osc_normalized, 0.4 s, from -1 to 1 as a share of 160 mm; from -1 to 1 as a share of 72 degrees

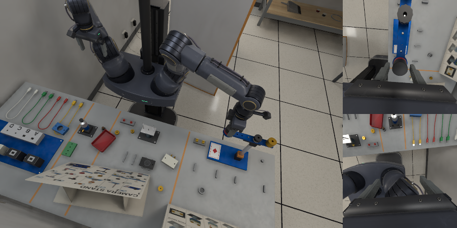R 156 -201 353, 0 0 -100, 0 -100 0, 110. L 312 528 282, 0 1 -100, 100 0 0, 55. Base. Camera 776 345 1002, -52 -10 -85, -30 95 7

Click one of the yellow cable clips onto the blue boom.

[0.000, 0.000, 0.000, 0.000, 0.000, 0.000, -1.00, -0.004, -0.078, 0.199, 0.000, 0.000, 0.000, 0.05, 0.000, 0.000, 0.000]
